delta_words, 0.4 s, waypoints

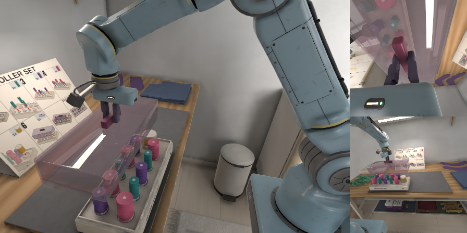R -158 282 471, -1 100 1, -98 -1 21, 17. Base. Camera 523, 4 50 87, 100 -7 0

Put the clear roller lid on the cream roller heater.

R right 59 down 20 near 14 cw 2 close 17
